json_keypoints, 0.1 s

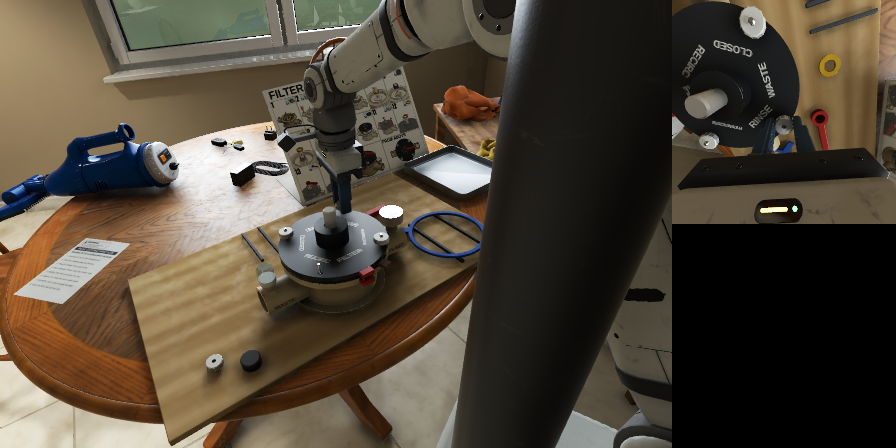R 295 526 134, 0 1 -100, 56 83 0, 26. Base. Camera -214 145 529, 64 51 -57, 56 -82 -10
{"arm": {"points": [295.5, 524.9, 254.2, 282.4, 506.8, 134.1, 308.0, 544.4, 134.3]}, "base": [0.0, 0.0, 0.000]}

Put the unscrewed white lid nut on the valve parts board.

{"arm": {"points": [296.5, 525.1, 269.9, 286.8, 512.0, 149.9, 305.7, 539.6, 150.0]}}
